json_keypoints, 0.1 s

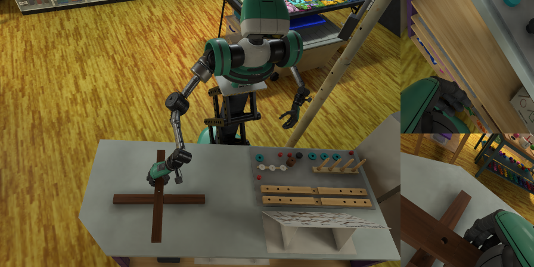R 485 -608 947, 7 -2 -100, -21 -98 0, 33, tips 16 22 124, 21 70 126, 4 70 125, -12 69 121, -27 68 109. L 238 215 860, 12 -90 -41, -58 -40 71, 56, tips 15 -11 124, 21 -82 125, 4 -83 125, -12 -82 121, -28 -85 109. Base. Camera 1022 -663 2077, -55 23 -80, 29 95 8
{"right": {"points": [477.1, -606.5, 1067.0, 490.5, -582.3, 947.2, 479.5, -634.5, 947.3], "thumb": [15.8, 21.7, 124.4], "index": [21.2, 70.2, 125.6], "middle": [3.8, 70.0, 124.9], "ring": [-12.0, 69.4, 121.5], "little": [-27.0, 68.3, 109.5]}, "left": {"points": [224.0, 323.4, 909.4, 216.1, 199.7, 887.4, 260.7, 230.0, 833.4], "thumb": [15.4, -11.3, 124.2], "index": [20.8, -82.4, 125.0], "middle": [4.4, -82.7, 125.0], "ring": [-12.3, -82.4, 121.3], "little": [-27.6, -85.1, 109.3]}, "base": [0.0, 0.0, 0.000]}

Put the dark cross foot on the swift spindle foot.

{"right": {"points": [478.0, -605.9, 1065.6, 490.0, -589.2, 945.9, 481.8, -626.7, 946.0], "thumb": [16.1, 68.8, 102.5], "index": [20.2, 43.3, 116.3], "middle": [4.4, 57.8, 120.8], "ring": [-12.2, 63.5, 120.0], "little": [-27.1, 64.6, 108.5]}, "left": {"points": [223.9, 323.9, 909.5, 216.1, 200.2, 887.2, 260.5, 230.4, 833.6], "thumb": [15.4, -11.6, 124.2], "index": [20.9, -82.9, 124.9], "middle": [4.4, -82.5, 124.9]}}
